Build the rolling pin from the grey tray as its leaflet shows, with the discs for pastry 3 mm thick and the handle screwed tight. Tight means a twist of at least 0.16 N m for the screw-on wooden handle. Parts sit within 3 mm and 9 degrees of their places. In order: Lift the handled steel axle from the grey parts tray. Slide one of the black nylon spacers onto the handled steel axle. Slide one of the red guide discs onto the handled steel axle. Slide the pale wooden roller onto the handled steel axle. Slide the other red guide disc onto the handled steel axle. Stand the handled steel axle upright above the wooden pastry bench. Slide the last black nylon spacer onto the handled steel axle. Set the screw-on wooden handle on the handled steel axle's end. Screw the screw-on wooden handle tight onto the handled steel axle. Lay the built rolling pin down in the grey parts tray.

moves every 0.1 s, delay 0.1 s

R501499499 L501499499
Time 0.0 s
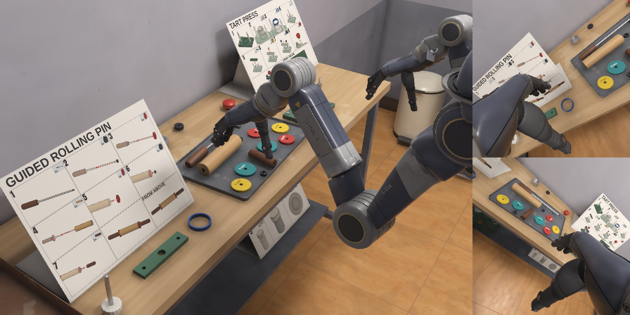C534 R598661551500600500417500555096t515488623i521606624m504606625r487607622l472604602e644674505 L505661498500600500584500445096t515512623i521394624m504394625r487393622l472396602e560664440

R501497499e500497500 L501497499
R501490499e500490500 L500490499e500490500
R501482499e499483501 L500482499e499482500
R501477499e498479502 L501477499e499479501
R501477499e498479502 L501477499e499478501
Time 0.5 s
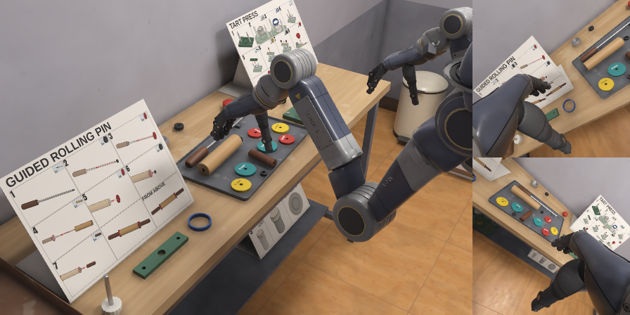C534 R598655551500600500417500555096t515488623i521606624m504606625r487607622l472604602e644670506 L504655498500600500584500445096t515512623i521394624m504394625r487393622l472396602e560660440

R501481500e502480498 L501481499e501480499
R500489500e503487497 L501489499e501487499
hold
hold
R501499499
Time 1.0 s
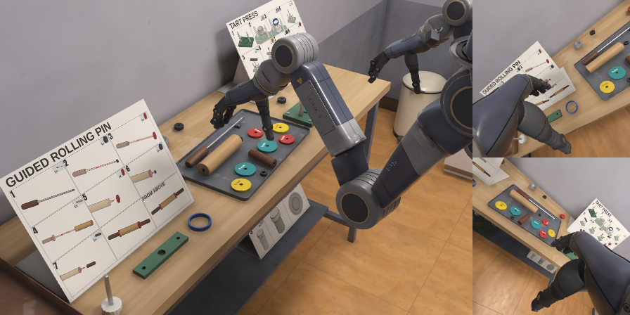C534 R598649551500600500417500555096t515488623i521606624m504606625r487607622l472604602e644661505 L505649498500600500584500445096t515512623i521394624m504394625r487393622l472396602e560652440

R501499499
hold
B503500499
B511499496
B522498493
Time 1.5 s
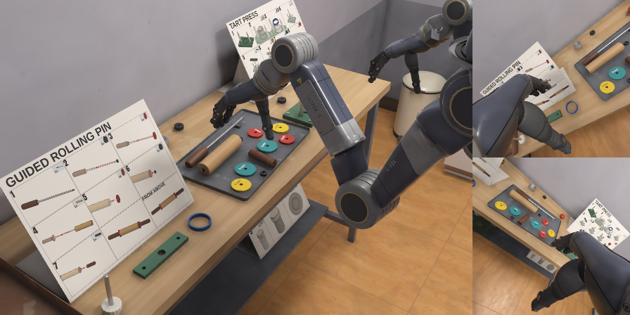C534 R598648551500600500417500555096t515488623i521606624m504606625r487607622l472604602e644662506 L504649498500600500583500445096t515512623i521394624m504394625r487393622l472396602e560652440

B534497489
B543497486
B548496484
B550496484
B549496484
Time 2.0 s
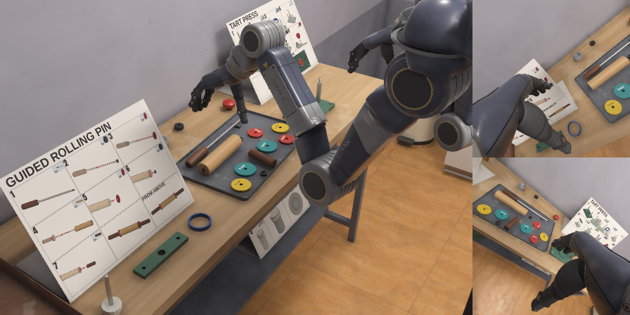C534 R585649567500600500420500559096t515488623i521606624m504606625r487607622l472604602e631662517 L489649519500600500581500441096t515512623i521394624m504394625r487393622l472396602e544652456

B545496485
B539496487
B530497490
B519499494
B508500497
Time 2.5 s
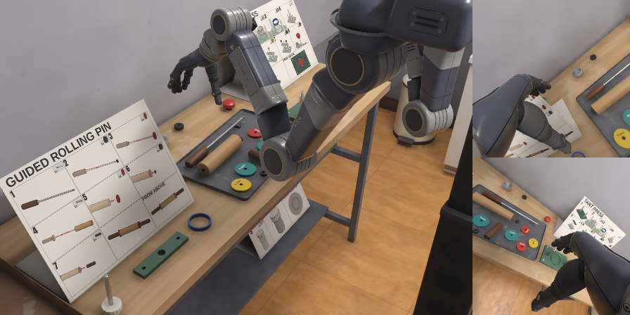C534 R575649583500600500423500563096t515488623i521606624m504606625r487607622l472604602e617662532 L476649540500600499578499437096t515512623i521394624m504394625r487393622l472396602e527652475

hold
hold
hold
hold
hold
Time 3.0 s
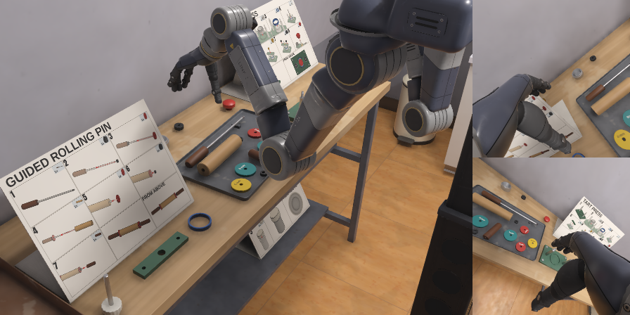C534 R575648582500600500423500564096t515488623i521606624m504606625r487607622l472604602e616662533 L477649539500600500577500437096t515512623i521394624m504394625r487393622l472396602e526652477

hold
hold
hold
hold
hold
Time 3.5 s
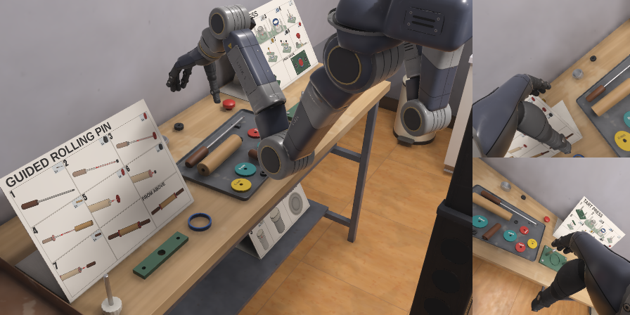C534 R575649583500600500423500563096t515488623i521606624m504606625r487607622l472604602e616662533 L476649540500600500577500437096t515512623i521394624m504394625r487393622l472396602e525652477

Ri499500500m500493500r500499500
Ri497500500m500467494r500480501l501492504
Ri495500500m501445473r501448487l503463506
Ri495500500m502450457r502438457l507439486
Rm502474462r502460447l506448460
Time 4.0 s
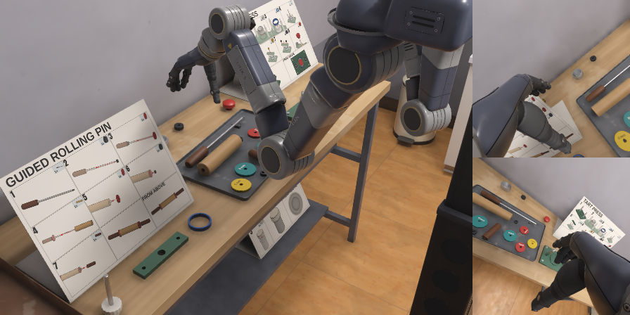C534 R574649583500600500423500563079t515488623i517605624m505559608r488566616l474578609e616662533 L476649540500600500577500437096t515512623i521394624m504394625r487393622l472396602e525652477

Rm501493479l504475456
Rm500498493r501499488l500497472
Rm500499495r500500498l500500492
Rm500500496r500500498l501500498
R499500499t500503501i500492502r500500497l501500498 L501500500t500497501i500503501m500503500r500503500l500502501
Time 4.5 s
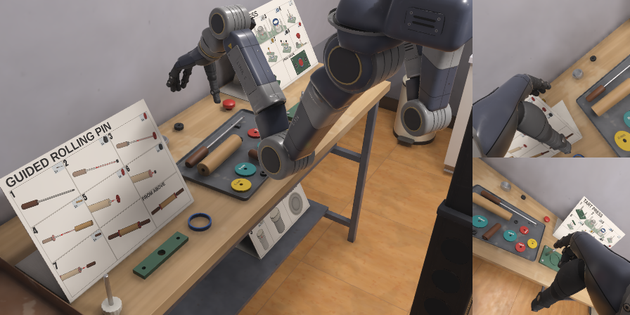C534 R575649583500600500423500564072t515488623i515605624m506543576r490540569l479538562e616662533 L476649540500600500577500437096t515512623i521394624m504394625r487393622l472396602e525652477

R491499499499501501500t500511502i500483500 L503501508t500489501i500511501m500512500r500512500l500509504
R481499498498501502500t500511501i500484497 L506503519t500488501i500511501m500512500r500512500
R469500498497502504500t500512500i500488491l500500499 L510506531501499500500t500488500i500511500m500512500r500512500
R460501499496503505500t500509496i501488484 L513509540t500489500i500511500m500512500r500512500l501508503
R457504498495504506500t500510491i501490487 L513510544501499500500t500488500i500511500m500512500r500512500l501515503
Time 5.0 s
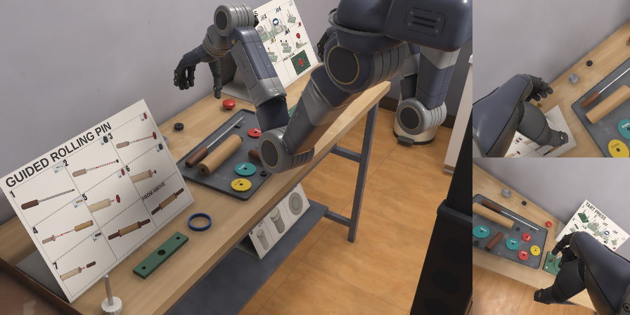C534 R564649582496600496424500566047t515502624i515584618m506544574r490540567l479539560e613661535 L479651550500600500578500437074t515498624i521409626m504409625r488408622l472405606e525651480

R458510496494504507500t500512483i501491492 L513511545501499499500t500487500i500511500m500512500r500512500l500519502
R467523494493504507500t500510486i500498498 L511517543501499500500t500489500i500511500m500512500r500512500
R480536493493505507500t501510491i501495500 L508524538502499500500t500491500i500506500m500505500r500505500l500505500
R494544493494505508500t499499501i500498500 L502533529502499500500t500498500i500506500m500505500r500505500l500501500
R504547493495504507500t500502500i501494499m500500498r500501498l500501499 L497540520502498500500t500497500
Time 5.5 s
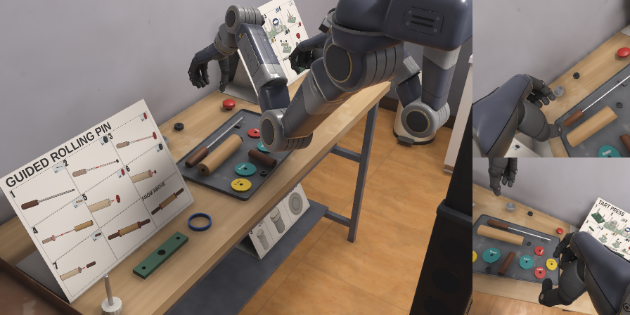C534 R545661580484597484430500571024t516519607i517572608m506544574r490540566l479539560e616662533 L484662574502600501579500439042t515481625i521424626m504425625r488424622l472424609e526646490

R509547493495504506500t501504499i500499500m500499500r500501500l500501500 L492545510m500502500l500501500
R510547493495504506500t501501497 L488548503502499500500m500501500
R510545494496504506500t501504498m500500501r500500501l500500501 L485548498
R510542495496504505500t499500499i500498499l500499500 L485548495501499499500
R508532496497503504500t499500500i500501500 L486545495501498499500
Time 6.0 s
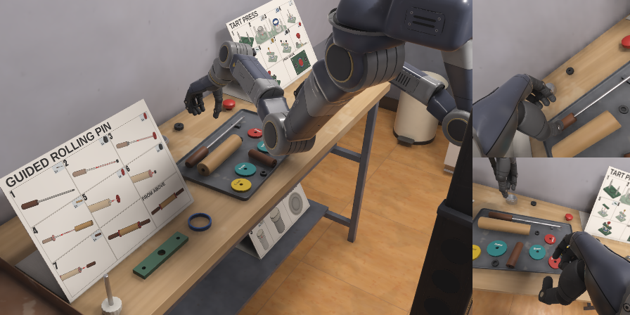C534 R549687576472593476435500576020t517521606i517570608m506543574r490540566l478540560e636658518 L478687579502600503580500440037t515479625i521428626m504428625r488427622l472425609e527647489

R506522497498502503500t500501500i500501500 L487542495
R503511498 L489533496
R501503498t501502500 L492522496502499500500
L496511497
hold
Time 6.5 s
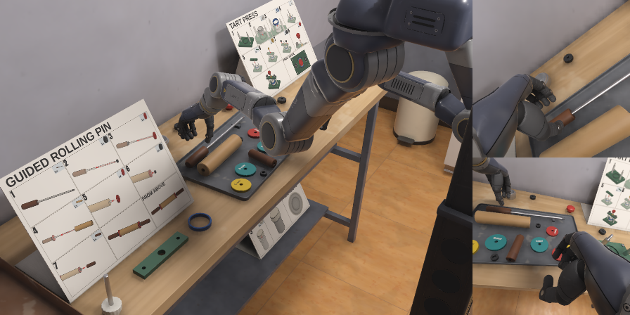C534 R551695575468591474437500578019t517523606i517571607m506543574r490540566l478539559e640656514 L472705577503600504581500442037t515479625i521428626m504428625r488427622l472425609e526647488

R501499499
hold
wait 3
R500499498
hold
hold
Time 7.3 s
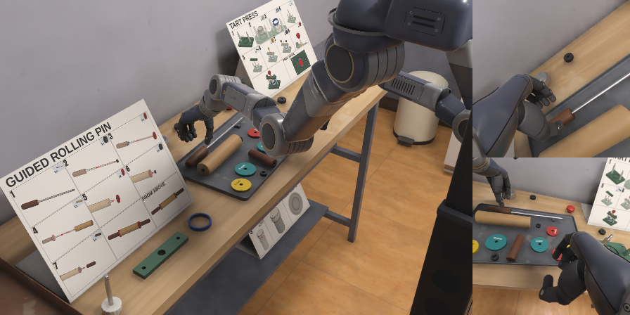C534 R551695575468591475437500578019t517523606i517571607m506543574r490540566l478539559e640656514 L472706577503600505582500442037t515479625i521428626m504428625r488427622l472425609e526647488

hold
L500510498
L500521498499500501500
L501523498
L501518499500500500500
L501515499
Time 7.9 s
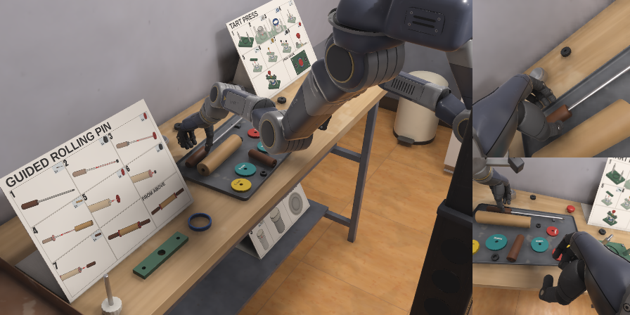C534 R551695575468591475437500578019t517523606i517571607m506543574r490540566l478539559e640656514 L472713577502600504582500442037t515479625i521428626m504428625r488427622l472425609e526646489

L501510499
L501505499
hold
hold
L500500498t500496500i500505500m500504500r500504500l500505500
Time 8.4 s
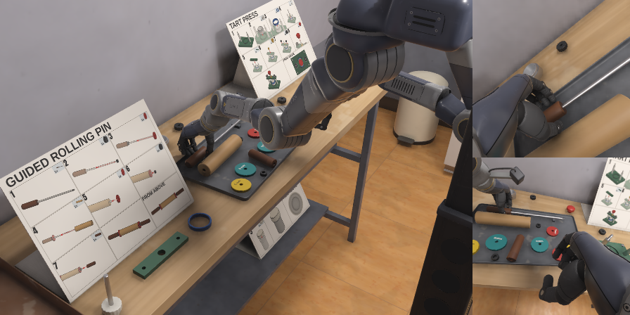C534 R551695575468591475437500578019t517523606i517571607m506543574r490540566l478539559e640656514 L472718577503600504581500442036t515478625i521428626m504428625r488427622l472425609e525645491

L500501498t500495500i500506500m500505500r500505500
Lt500495500i500506500m500505500r500505500l500506500
Lt500495500i500506500m500505500r500505500l500505500
Lt500498500i500506500m500505500r500505500l501505500
Lt500500499i500501500m500505500r500505500l501505500
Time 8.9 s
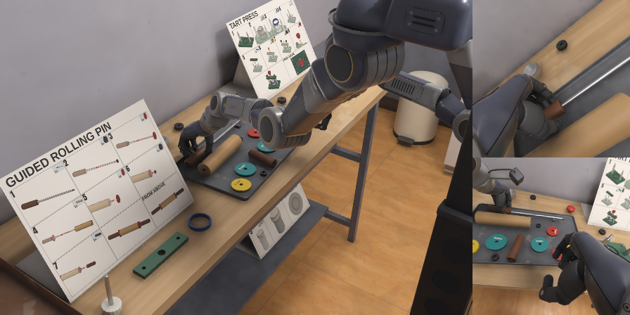C534 R551695575468591475437500578019t517523606i517571607m506543574r490540566l478539559e640656514 L472718577503600504582500442025t515474625i521434626m504435625r488434622l472433609e525645491

Lt500497499i500504499m500501500r500507500l500506500
Lt501484496i500509497m500502499
Lt502471491i499515495m500504497r500503499
Lt504464486i499518493m500508496r501506498
L500496499t503466487
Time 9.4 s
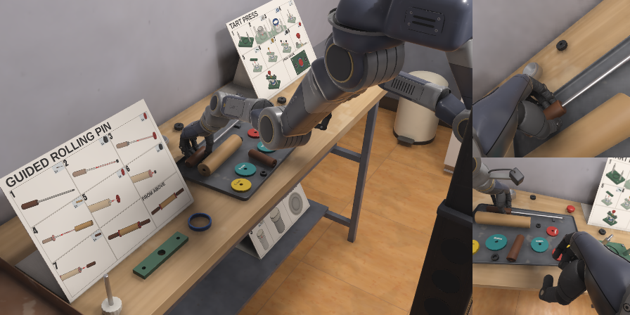C534 R551695575468591475437500578019t517523606i517571607m506543574r490540566l478539559e640656514 L472718577503600504582500442021t515473624i521436626m504437625r487438622l472440609e525645491

L500493499l500501500
L501490499i499519493
L501486499
L500481499
L501478498501500500500
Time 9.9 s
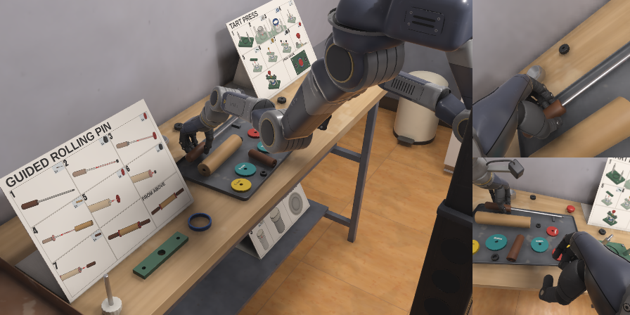C534 R551695575468591475437500578019t517523606i517571607m506543574r490540566l478539559e640656514 L472714577503600504582500442021t516472624i520436626m504438624r488440622l472441609e526646489

L503476495504501500500
L505475492507501500500
L506479488510501500500
L508483485512502501500
L509484483514502501500
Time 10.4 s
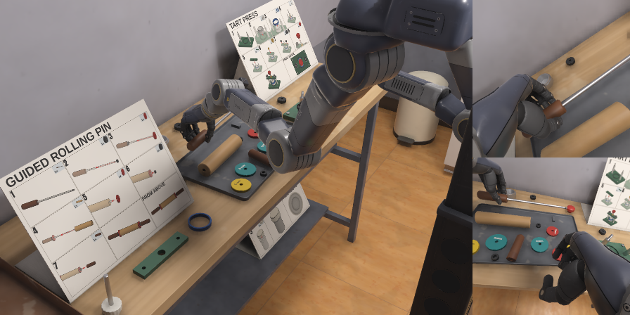C534 R551695575468591475437500578019t517523606i517571607m506543574r490540566l478539559e640656514 L475702573502599516581508441021t516472624i520436626m504438624r488440622l472441609e530652481

L510483482516502500500t501467487m501506498r500505498
L511482481517501500500
L512482480518501500500
L512485479518500500500
L513488478518499500500
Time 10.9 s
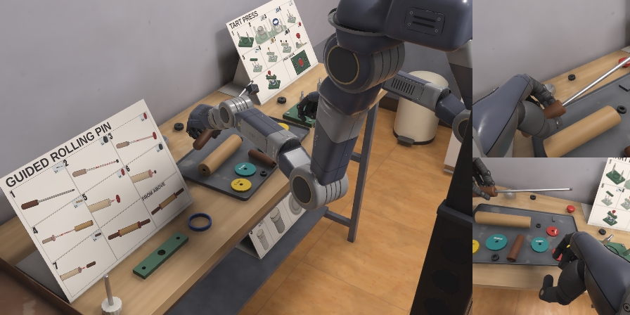C534 R551695575468591475437500578019t517523606i517571607m506543574r490540566l478539559e640656514 L480692564501589545579527445021t515472624i520436626m504438624r487440622l472441609e541660462

L514490478518498499500
L514493478518496498500
L514497478517495497500
L513499480516494496500
L509500485512495497500
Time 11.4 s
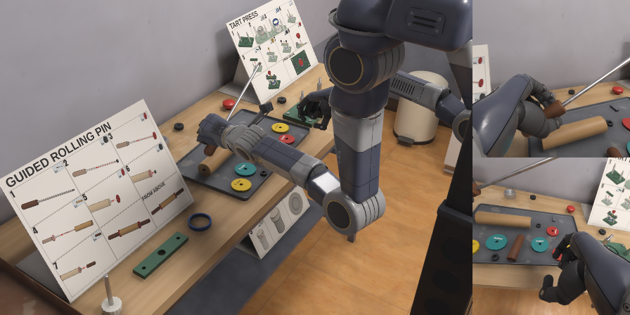C534 R551695575468591475437500578019t517523606i517571607m506543574r490540566l478539559e640656514 L488688553499570571583541461021t515472624i520436626m504438624r487440622l472441609e556661446

L507501492507497498500
L504501494505498498500
L505503493504497498500
L507504492504497497500e494498484
L506503492504498498500e487498481
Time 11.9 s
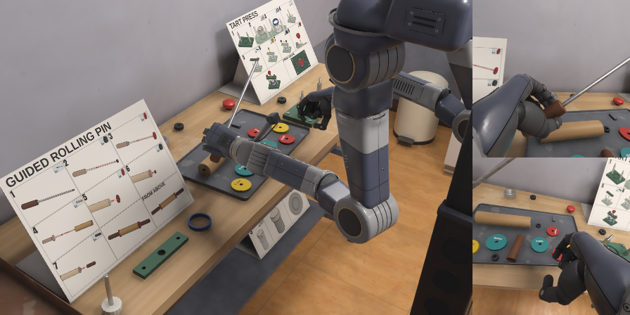C534 R551695575469591475437500578019t517523606i517571607m506543574r490540566l478539559e640656514 L491689549496561579587541472021t515472624i520436626m504437624r487440622l472441609e560660439

R499499499 L504499493506498499500e481497481
R490496497 L506500489510495497500e479495476
R479492495 L511502484514493496500t501467487m500506498e480493475
R468489492 L513505481515492496500e484492479
R460487490 L514505481515491495500e489494485
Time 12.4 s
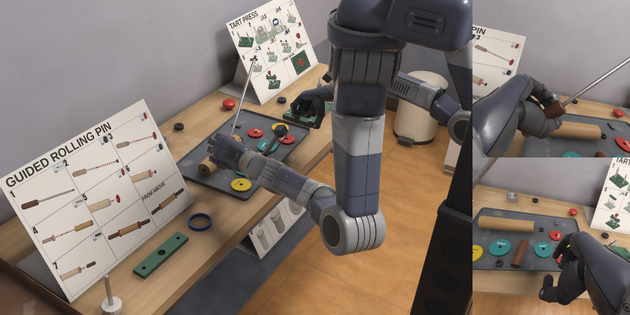C534 R544693574468591475437500578019t517523606i517571607m506543574r490540566l478539559e638658517 L494690543491547588591540488021t515472624i520436626m504437624r487440622l472441609e551658427

R455487492 L514505481515491495500
R454489496 L514506481515492495500
R456497506 L515506481515492495500
R459507516 L515506481515491495500
R468517526 L514505482515491495500
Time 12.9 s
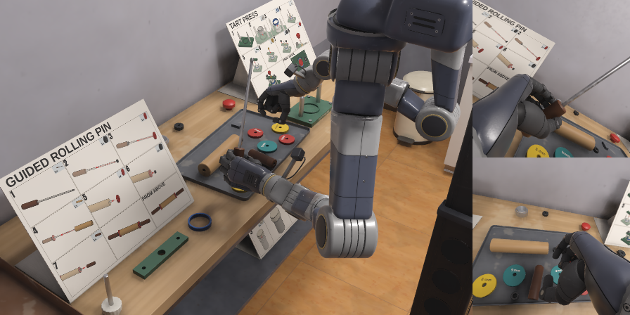C534 R519689573469592474437500578019t517523606i517571607m506543574r490540566l478539559e622662530 L501692532479522595594531514021t515472624i520436626m504437625r487440622l472440609e547656422

R478525533 L514505482516492495500
R486529537500500501500 L515507482516492495500
R491530538 L515509483515492495500
R493529537 L514514485512493496500
R493527534 L511518488510494497500
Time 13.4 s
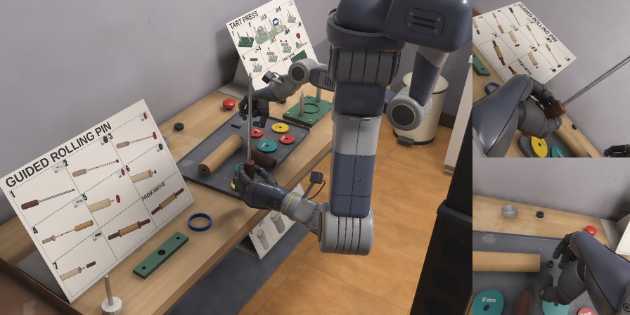C534 R508702589469591474436501577019t517523606i517571607m506544574r490540566l478539559e607661541 L507695523466499594593517534021t515472624i520436626m504437625r487440622l472441609e548657425

R495521527 L506519493506496498500
R498514519 L502518499
R500507509 L501511500t501468487i501519493m500505499r501507497
R502502502
hold
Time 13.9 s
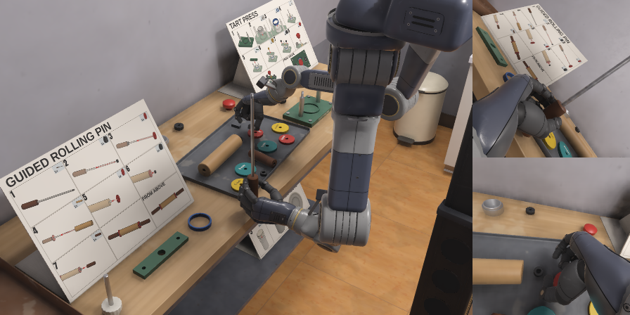C534 R505712602469591474437500577019t517523606i517571607m506544574r490540566l478539559e600658548 L510704520460491591591511541021t515472624i521436626m504437625r487439622l472440609e549660434

Li499518494l501502500
hold
hold
L501500501i499519493l499500500
hold
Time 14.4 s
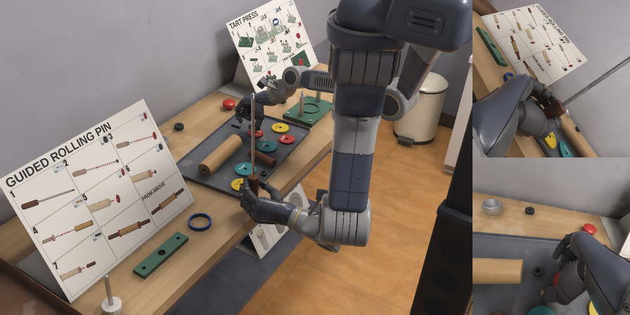C534 R505712602468591474437500577019t517523606i517571607m506544574r490540566l478539559e600658548 L510704520460491591591511541021t515472624i521436626m504437625r487439622l473441609e549660434

hold
hold
R495506495 L500503501502500501500
R489513491 L500506502503500502500
R490517491 L501506502
R493519493 L501505500501500500500
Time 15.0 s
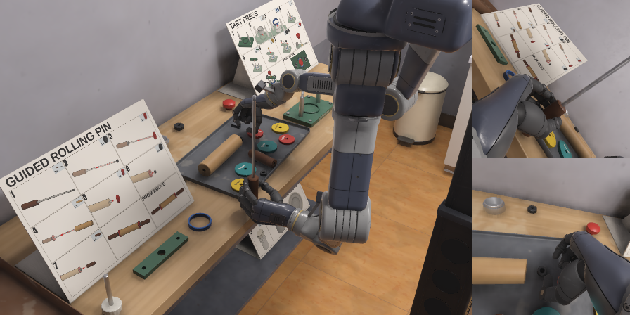C534 R503715600468591474437500577019t517523606i517571607m506544574r490540566l478539559e599658548 L510705521460489591591511541021t515472624i521436626m504437625r487439622l472440609e550661437

R497517496 L501505500
R500513498 L501505499
R501507499 L500505499
R501502500
hold
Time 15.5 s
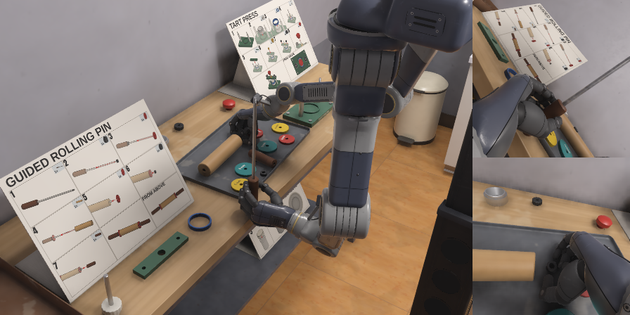C534 R501723598468591474437500577019t517523606i517571607m506544574r490540566l478539559e597657549 L510707521460487591590511541020t516472624i521436626m504437625r487439622l472440609e550661440

hold
Rt500503500i500496500 Lt498469488m500506498l501501499
Rt500504500i500495500
hold
Rt501503500i501495500
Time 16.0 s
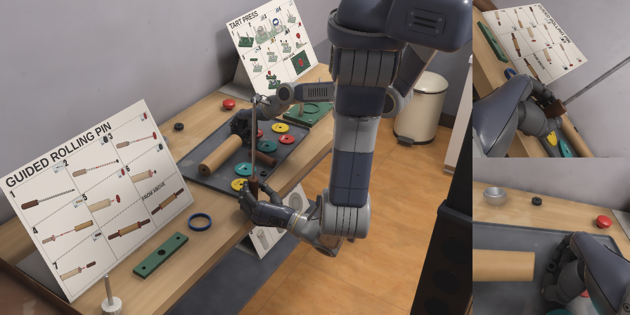C534 R501723598468591474437500577014t517526606i517567608m506543574r490540566l478539559e597657549 L510707521460487591590511541020t516472624i521436626m504437625r487439622l473440609e550661440

Ri501495500
Rt500502500i500495500
Rt500502500i500495500
Rt500503500i501495500
Rt500499500i500499500
Rt500502499i500498498m500500499r500500499
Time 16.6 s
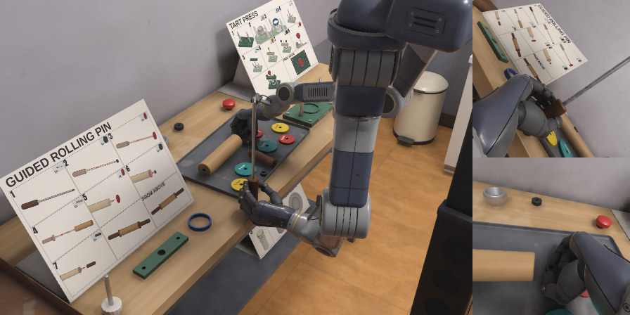C534 R501723599468591474437500578008t518529606i518561608m506543574r490540566l478539559e597657549 L510707521460487591590511541020t516472624i521436626m503437626r487439622l473440609e550661440

Rt500504498i500496497m500500497r500500497l501501498
Rt500506498i501495497
R500498499m500500497r500500497l501501497
R500489499t500505498i501493497m500500497r500500497 Lt497469488l499501500
R500479496500499500500m500500497r500500497l500500498
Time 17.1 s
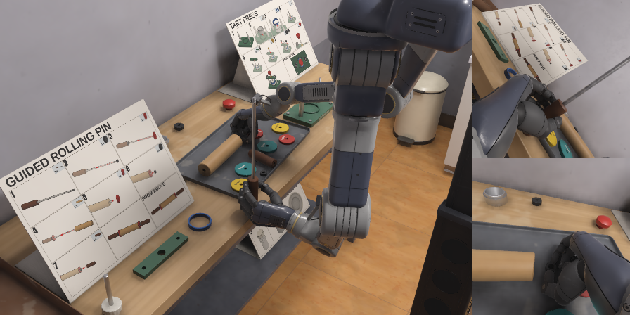C534 R501723598468591474437500578006t518531606i518561608m506543571r490540563l479540557e597657549 L510707521460487591590511541020t516472624i521436626m503437626r487439622l473440609e550661440

R502470486500497500500m500500497r500500497l500500498
R503465475500495500500
R504463468499494500500t500505497m500500497r500501497l500501498
R504462465499493500500
R504462464500492500500m500500497r500501497l500501498
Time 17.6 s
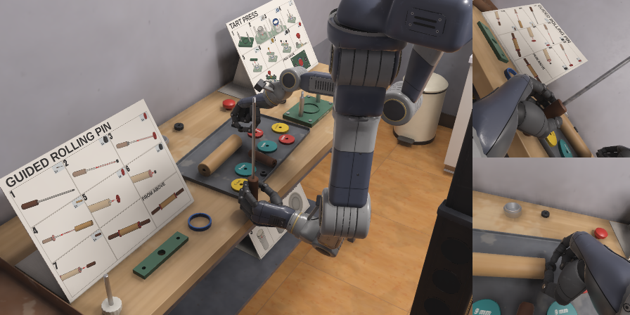C534 R503707589470591472432500573006t518531607i518561608m506544567r490541559l479540554e603659543 L510707521460487591590511541020t516472624i521436626m503437625r487439622l472441609e550661440

R504462464500492500500
R504463464499492500500 Lt496469488m501506497r501507497l501502500
R504463464499493499500m500501499r499501499l500501499
R504462464500493499500
R504462464500492500500
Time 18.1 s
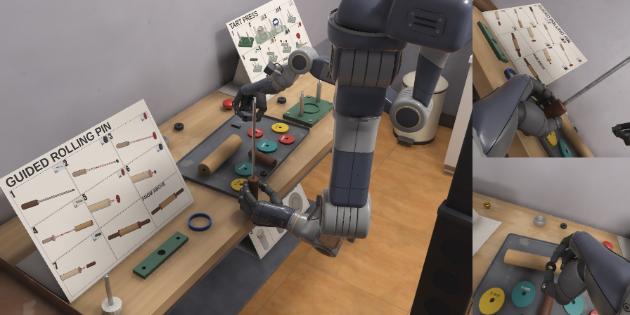C534 R505686569474591469423500564006t518531606i518561608m506544564r490542556l478542552e608661539 L510707521460487591590511541020t516472624i521436626m504437625r488439622l472441609e550661440

R505462464499492500500
R505462464499492500500
R504462464499492500500
R504462464500492500500
R504462464500492499500
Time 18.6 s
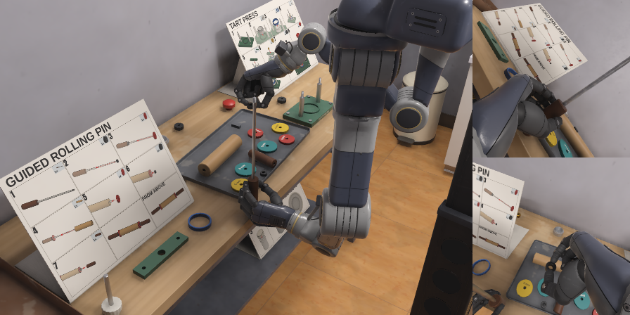C534 R508665550478591465415500552007t518531606i518561608m506545563r490542556l478542551e606661539 L510707521460487591590511541020t516472624i521436626m504437625r488439622l472441609e550661440

R503462464499493499500
R503463465499493500500
R504466468500493500500 Lt495469488m500506498l500501500
R504473475500495500500
R502482483500497500500
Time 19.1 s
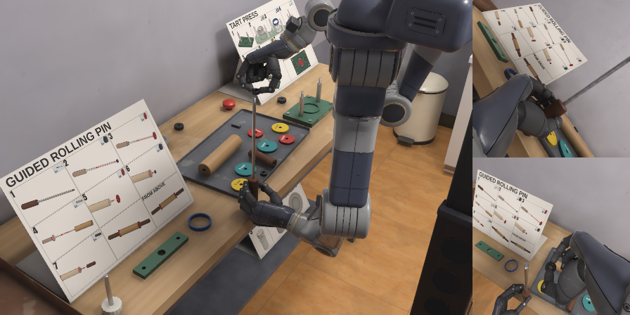C534 R511645531483591463409500540007t518531606i518561608m506545563r490542556l478542551e594657542 L510707521460487591590511541020t516472624i521436626m504437625r488439622l472441609e550661440

R501491492
R501497498499499500500
R501500500499499500500
hold
R500500500
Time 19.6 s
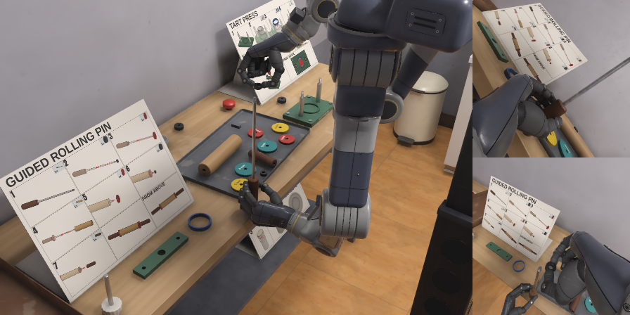C534 R511640526485591462407500537007t518531606i518561608m506545563r490542556l478542551e590656542 L510707521460487591590511541020t516472624i521436626m504437625r488439622l472441609e550661440

R499500498
R498501495
R498502492500500499500
R497503491
R497503492501500499500
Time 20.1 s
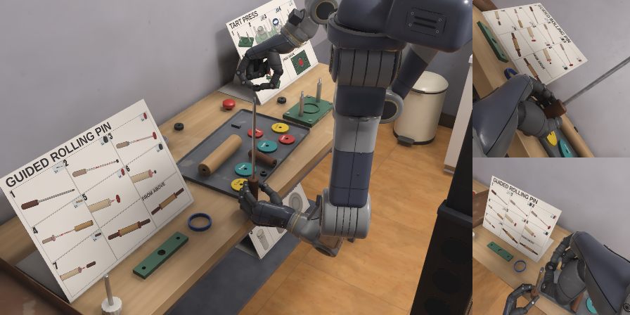C534 R510641524485591462407501537007t518531606i518561608m506545563r490542556l478542551e590656542 L510707521460487591590511541020t516472624i521436626m504437625r488439622l472441609e550661440

R498502494
R500502497
R501502499
R501503500
R501504500
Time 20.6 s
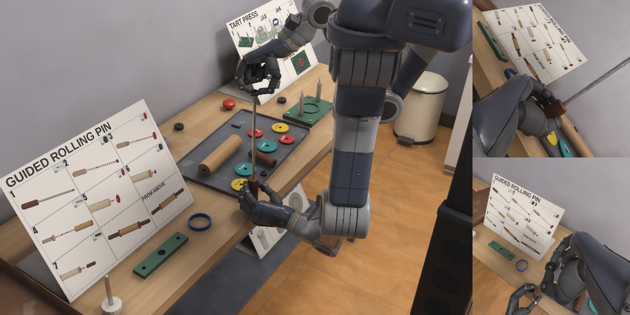C534 R509642522486592462407501537007t518531606i518561608m506545563r490542556l478542551e589656541 L510707521460487591590511541020t516472624i521436626m504437625r488439622l472441609e550661440

R500505500
R500505500 Lt494469488i499518494r500507497l501501499
R501506500
R501509500
R501516499
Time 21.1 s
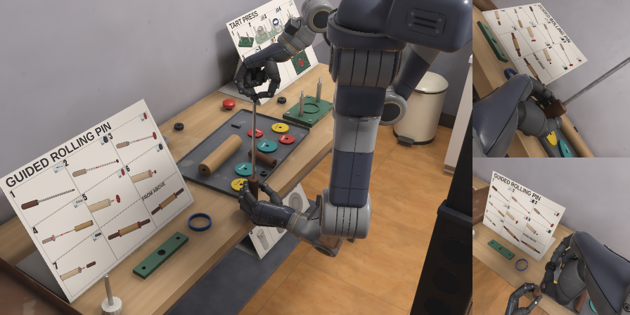C534 R509645522486592462407501537007t518531606i518561608m506545563r490542556l478542551e592657541 L510707521460487591590511541020t515472624i521436626m504437625r487439622l472441609e550661440

R501523499
R501532500
R501540500
R501544500
R500544499
